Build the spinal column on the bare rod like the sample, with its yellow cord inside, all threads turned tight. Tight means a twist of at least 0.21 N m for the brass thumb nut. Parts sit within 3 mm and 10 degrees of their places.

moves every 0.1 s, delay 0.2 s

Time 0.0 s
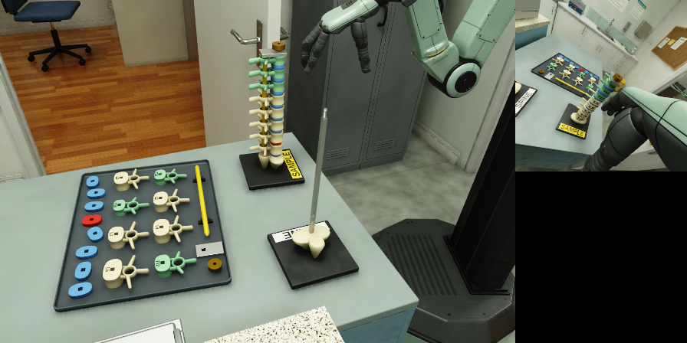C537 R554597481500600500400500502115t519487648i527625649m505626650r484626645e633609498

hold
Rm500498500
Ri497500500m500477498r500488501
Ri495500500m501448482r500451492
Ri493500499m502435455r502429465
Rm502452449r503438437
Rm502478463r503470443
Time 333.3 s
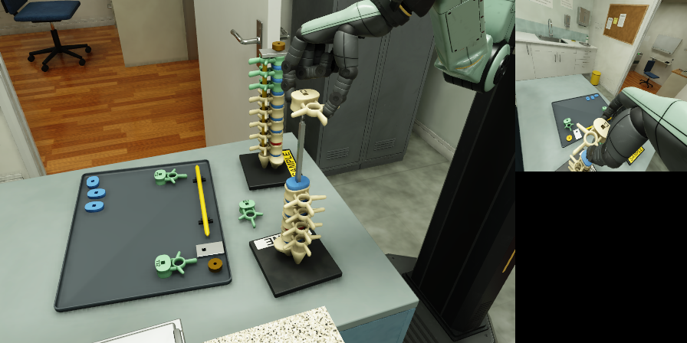C537 R526575395476594475422497562034t520519649i519591650m508554576r486552567e613578442

R500513501500499500500
R500516501
R500519500
R500525500
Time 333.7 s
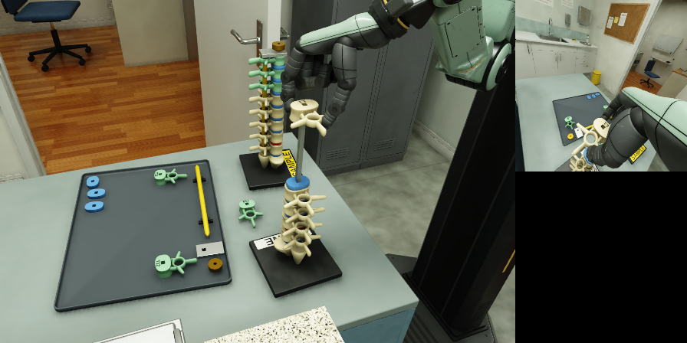C537 R526580395477594475421497562034t520519649i519591650m508554576r486552567e615578444

R500533500
R500541500
R500546500
R501540500
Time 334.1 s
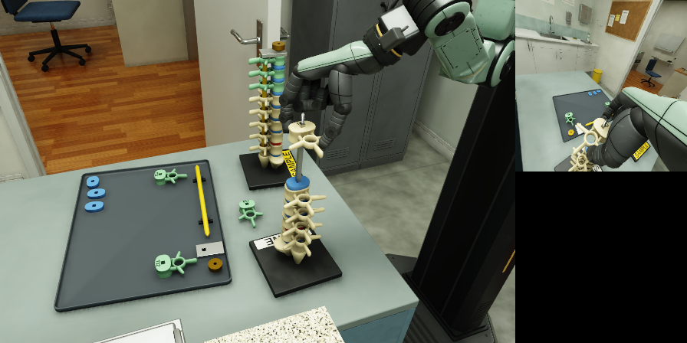C537 R526591395477594475421497561033t520520649i519591650m508554576r486552567e620579449

R501530500
R500520500
R500512500
R501506500
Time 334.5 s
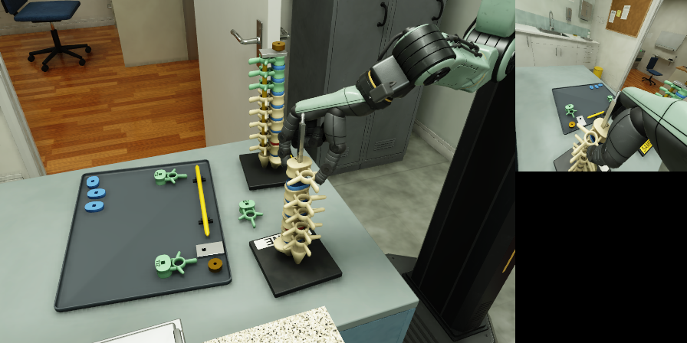C537 R526609395477594475421497561033t520520649i519591650m508554576r486552567e625578453

hold
R500500500t500516498
hold
hold
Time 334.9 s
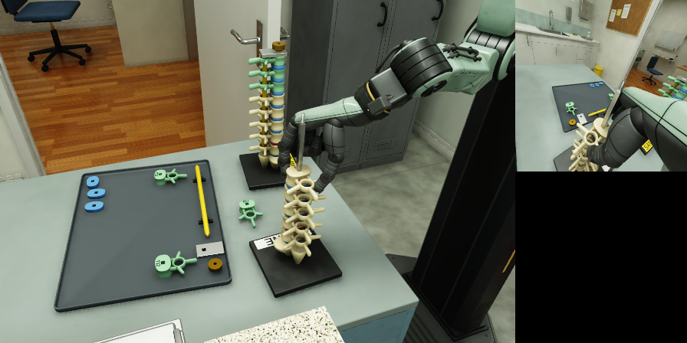C537 R526612395477594475421497561033t520520649i519591650m508554576r486552567e626578454

Rt500512499i502490500m500500501
Rt499499502i500504502m500499504r500499502
Rt500487502i500522501m500499507r500498505
Rt500474500i500530498m500500507r500497509
Rt500473498i500524498m500500507r500498509
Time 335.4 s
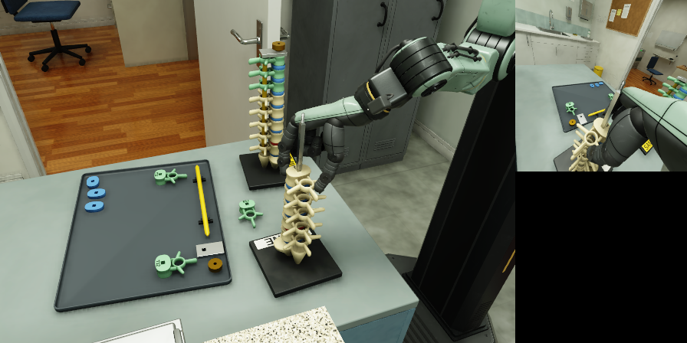C537 R526612395477594475421497561035t520519650i519594651m508553578r486551568e626578454

Rt500480497m500500507r500499507
Rt500489498i500506499m500499506r500500504
hold
hold
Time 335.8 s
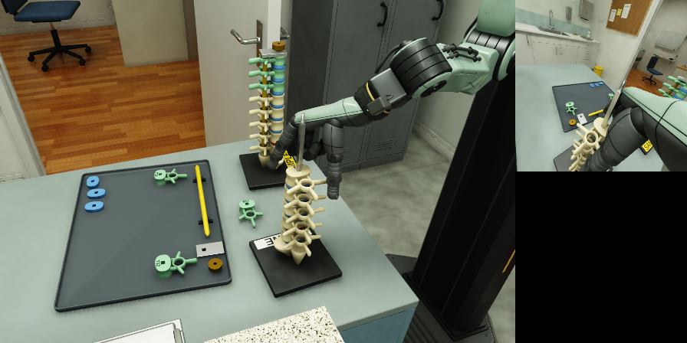C537 R526612395477594475421497561079t520489648i519622649m508553588r486549579e626578454

R504489505t500503501i500498500
R508478513t500507502i500495501
R507474524501501499500t500510502i500493501
R502473533503502499500t500511501i500494500
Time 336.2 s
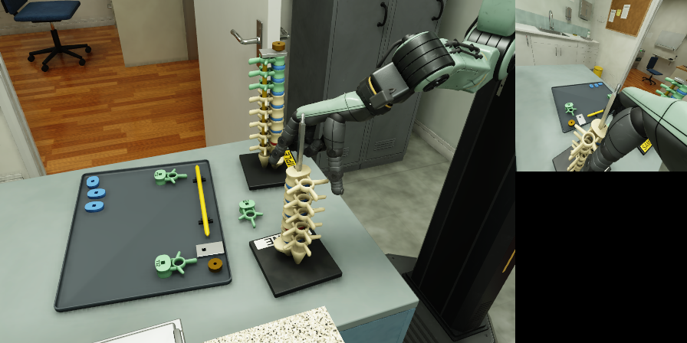C537 R528607398477594475421497561076t520489648i520618650m508552590r486549579e627578456

R486475535506502497500i500496499
R469478533508503496500t500506499i500499498
R457482529508503496500t500504498
R453486526507503496500t500507499i500498498
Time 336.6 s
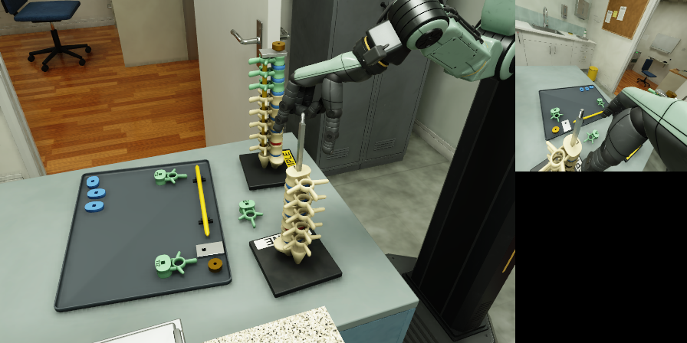C537 R523596413480596483423495564060t520501649i520609652m508552590r486549579e625578452

R451488525505503498500t500508499i500494499
R451490524504503500500t500509495i500491496
R450492521502503502500t501511488i500490491
R448494518500502504500t501511483i501490486
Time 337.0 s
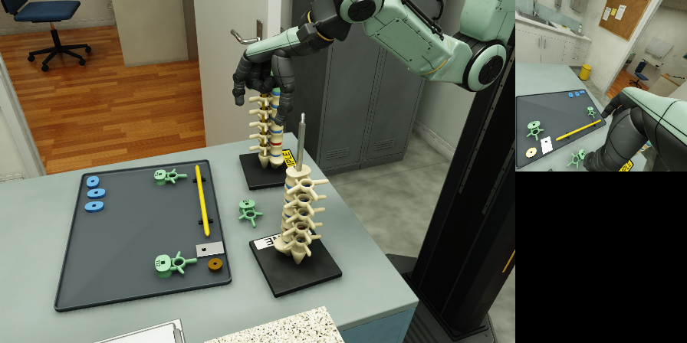C537 R505592423483598490425494566050t520509648i520605650m508552590r486549580e612578444

R447496516498502506500t501505489i502492486
R446498515496502507500t501504491i501496492
R447499513495502509500t500502496i501497494
R447499512494503510500t500502497
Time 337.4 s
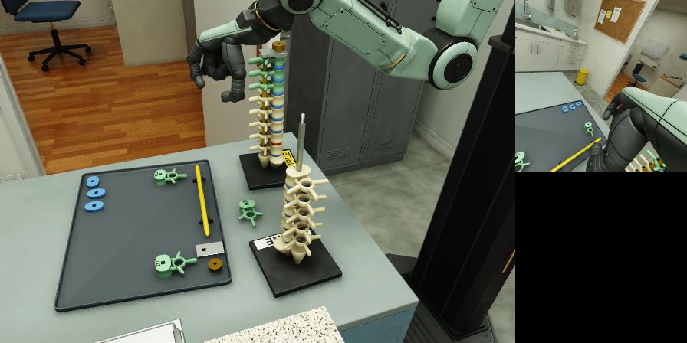C537 R482589431478597489427492568032t521521633i521591634m508552590r486549580e596576441

R447500510493503510500t500501499
R446500508493502510500
R446500508494502511500
R446499507495502511500
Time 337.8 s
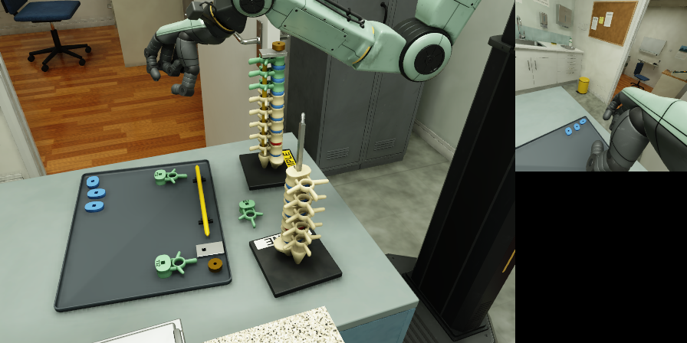C537 R455589436464591479431489572028t522523629i522589630m508552590r486549580e579570441

R446498506495502509500
R446497505495502509500
R448495505497502508500
R452494505498503507500
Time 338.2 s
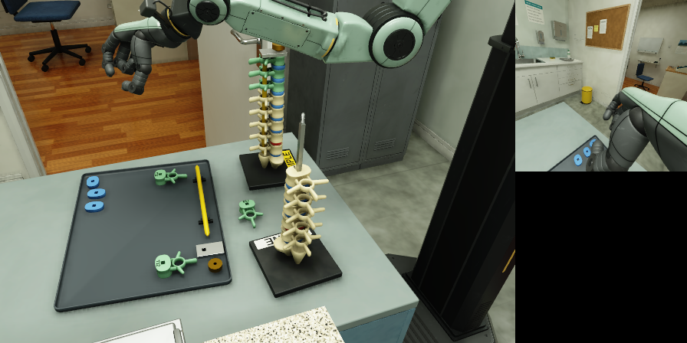C537 R433588439453584474435486574028t522523629i522589630m508552590r486549580e568565442

R463494504498502505500
R475496502499501503500
R488497500500501502500
R497498499
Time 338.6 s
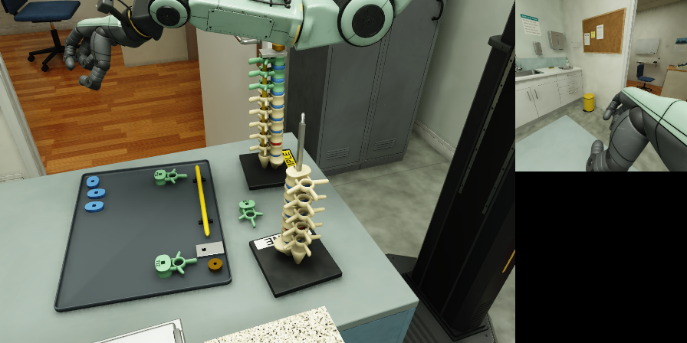C537 R413586441446579473438484577028t522523629i522589630m508552590r486549580e552553442

hold
hold
hold
R499502500
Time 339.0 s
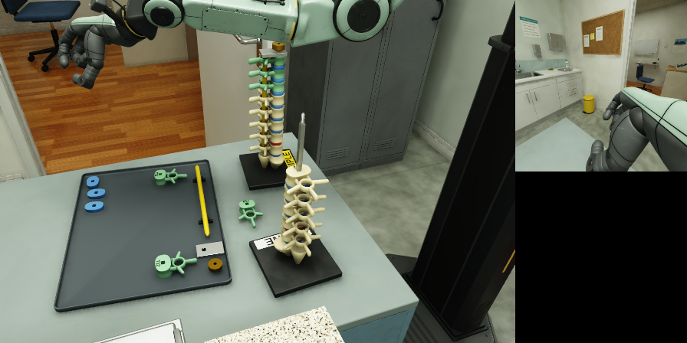C537 R412585441445579473438483577028t522523629i522589630m508552590r486549580e551552442

R500506500e500505500
R500510500e500511500
R500514500e500516500
R500517500e500518500
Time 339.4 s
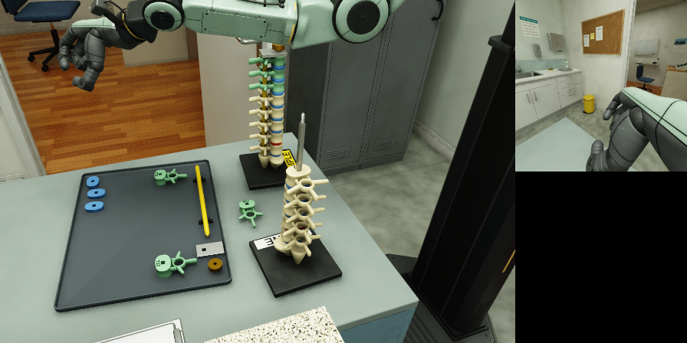C537 R412588441445579473438483577028t522523629i522589630m508552590r486549580e551555442

R500520500e500520500
R500523500e500521500
R500525500e500521500
R500524500e500520500
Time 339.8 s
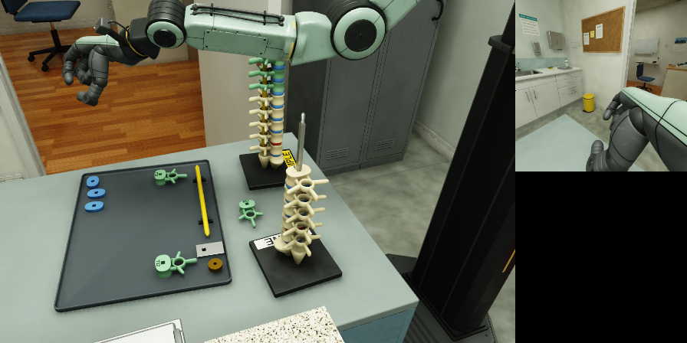C537 R412596441445579473438483577028t522523629i522589630m508552590r486549580e551561442

R500521500e500520500
R500519500e500520500
R500519500e500520500
R500518500e500520500
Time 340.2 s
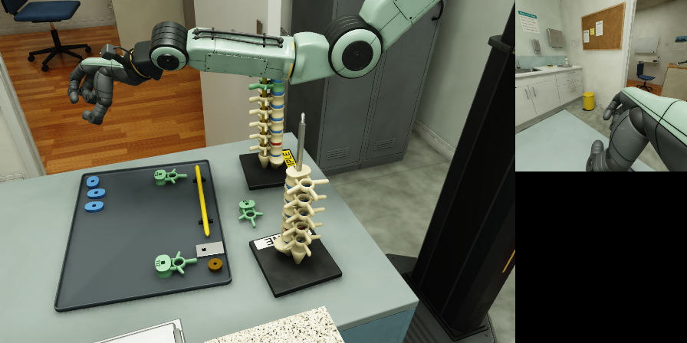C537 R412606441445579473438483577028t522523629i522589630m508552590r486549580e551570442

R500519500e500520500
R500519500e500520500
R500521500e500520500
R500520500e500520500
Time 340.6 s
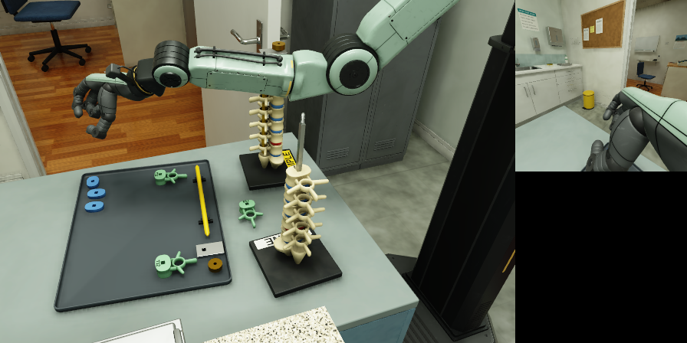C537 R412616441445579473438483577028t522523629i522589630m508552590r486549580e551582442

R500520500e500520500
R500519500e500520500
R500519500e500520500
R500520500e500520500
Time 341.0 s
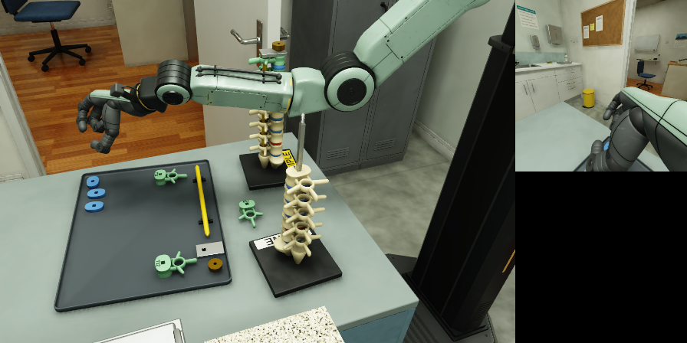C537 R412625441445579473438483577028t522523629i522589630m508552590r486549580e551588442

R500519500e500520500
R500520500e501521500
R500520500e501521500
R500521500e501521500
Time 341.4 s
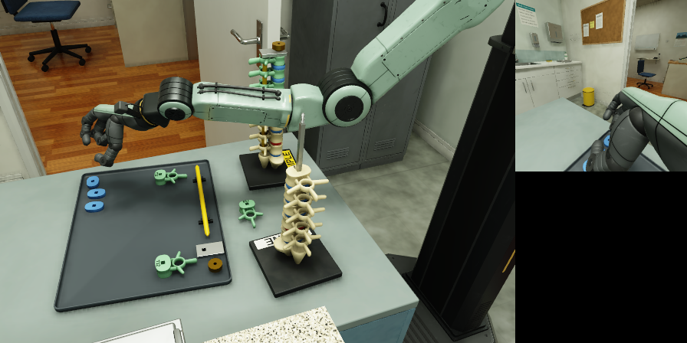C537 R412633441445579473438483577028t522523629i522589630m508552590r486549580e551597442

R500521500e500521500
R500522500e501521500
R500520500e501521500
R501520500e501521500
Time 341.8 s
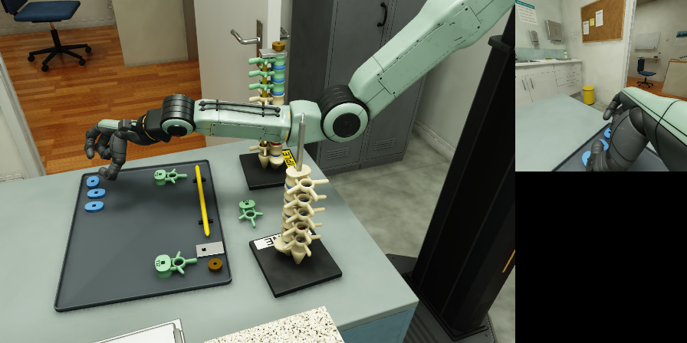C537 R412644441445579473438483577028t522523629i522589630m508552590r486549580e551609442

R501520500e501520500
R500520500e500519500
R500519500e500519500
R500517500e500519500
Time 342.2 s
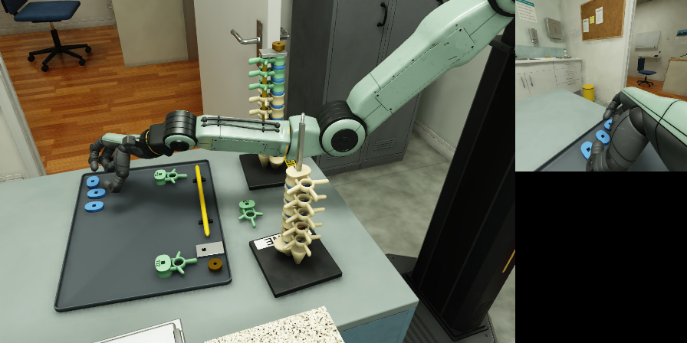C537 R412652441445579473438483577028t522523629i522589630m508552590r486549580e551616442

R500514500e500519500
R500511500e500517500
R500507500e500510500
hold
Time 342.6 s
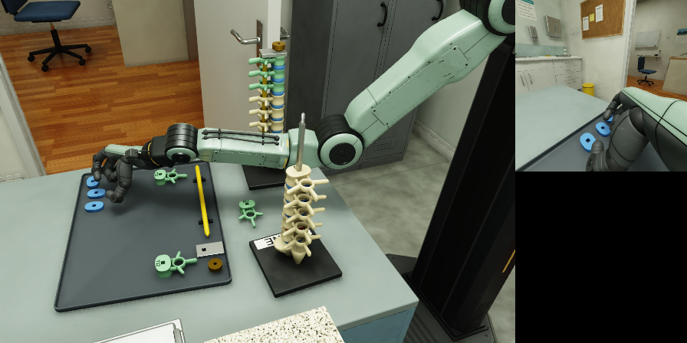C537 R412659441445579473438483577028t522523629i522589630m508552590r486549580e551625442

hold
R489505501
R478509503
R475510504
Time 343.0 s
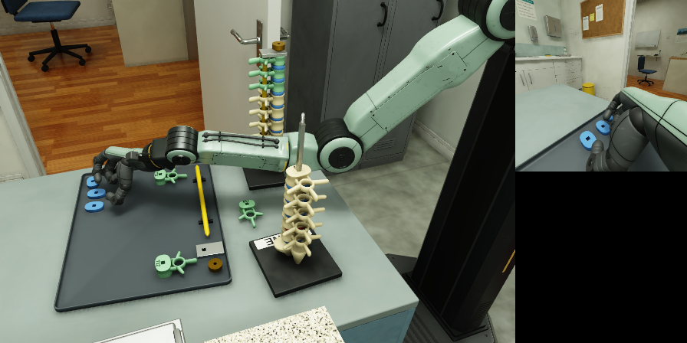C537 R412661441445579473438483577028t522523629i522589630m508552590r486549580e551627442

R478511503
R487510501
R497509499
R505506493
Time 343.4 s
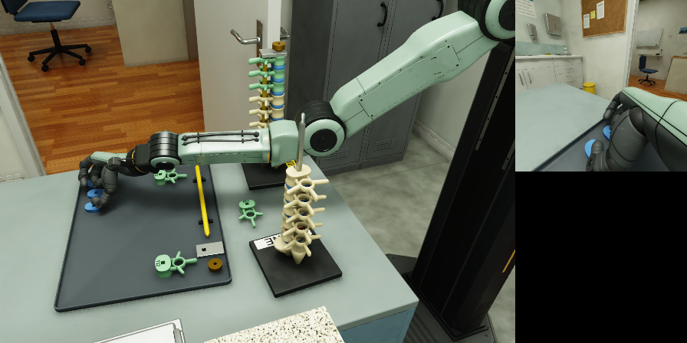C537 R401665442445579473438483577028t522523629i522589630m508552590r486549580e540616442

R509505486t500499500
R511504482
R512504482
R513504482t498498500
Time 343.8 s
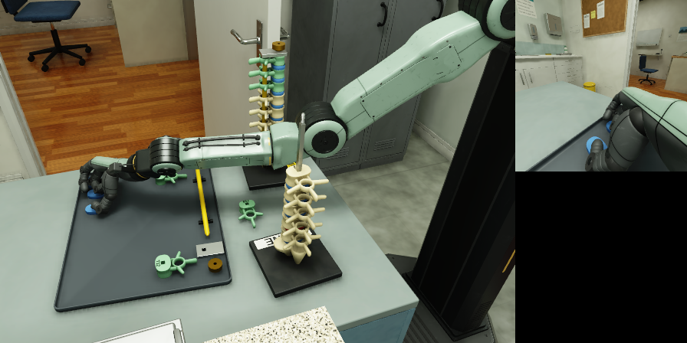C537 R403666438445579473438483577027t523524628i522589630m508552590r486549580e540616441

R513504481
R512504481t497497501
R512504481
R512504481
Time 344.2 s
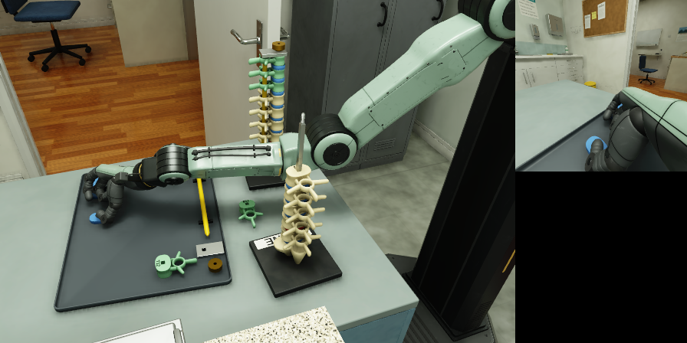C537 R409666430445579473438483577028t523524628i522589630m508552590r486549580e547623437

R513504482t497498501
R513504481
R512504481t497497501
R512504481
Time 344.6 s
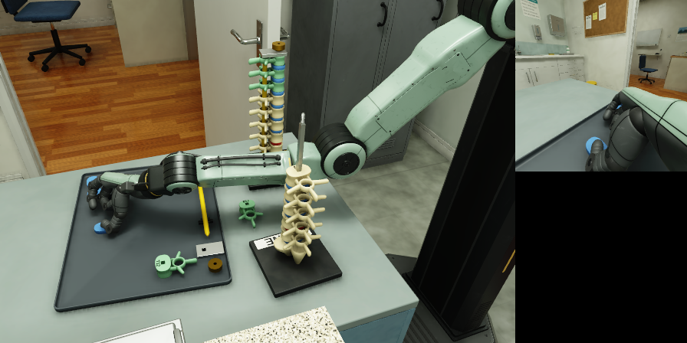C537 R415666422445579473439483577028t522523628i522589630m508552590r486549580e552627433

R512504482
R509497487501499500500
R504488495501498500500
R501487499502493499500t500499500
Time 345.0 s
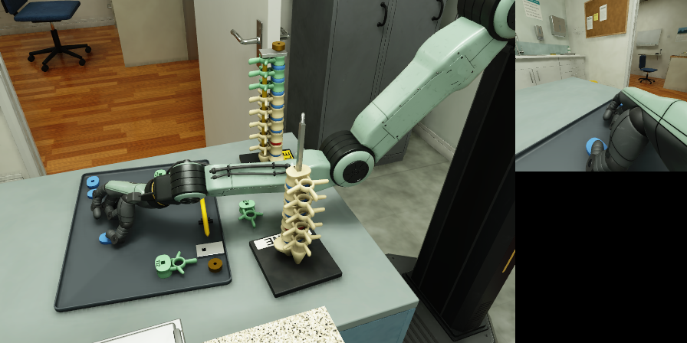C537 R419666415445579473438483577029t521522629i522589630m508552590r486549580e554629431

R501494501503488497500t502502499
R501498502503486496500
R501499501503486495500
R501499500503486496500
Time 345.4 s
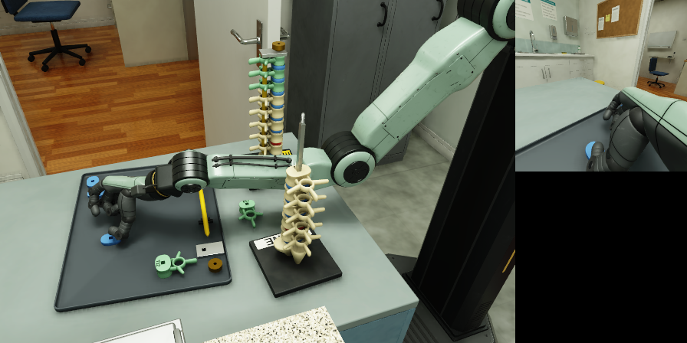C537 R420662414451582469428483568030t521522629i522589630m508552590r486549580e555630433

R502498501503485496500
R502498501502485496500
R501498501502485496500
R500499501503486496500
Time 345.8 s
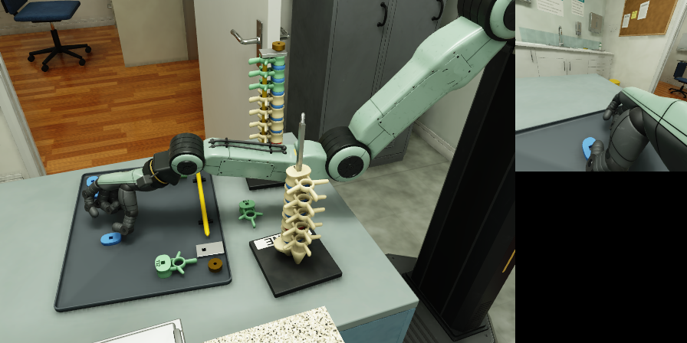C537 R421662414466586463413486547029t522523628i522589630m508552590r486549580e553629438

R501499500503486495500
R501499500503486495500
R501498500503485496500
R501499500503485496500
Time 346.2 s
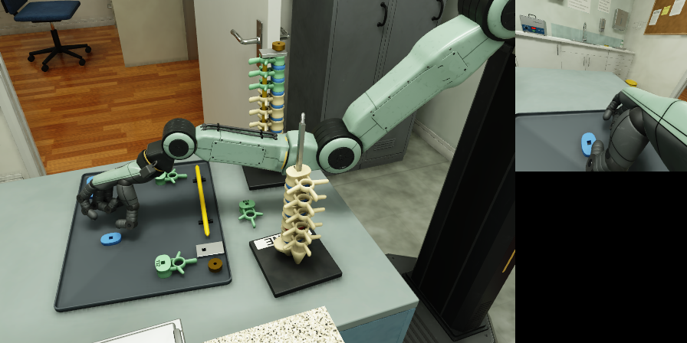C537 R422662414481590461404490526029t522523628i522589630m508552590r486549580e548625441

R501499501503486496500
R501499500503486496500
R501499500503486496500
R501499500503489496500
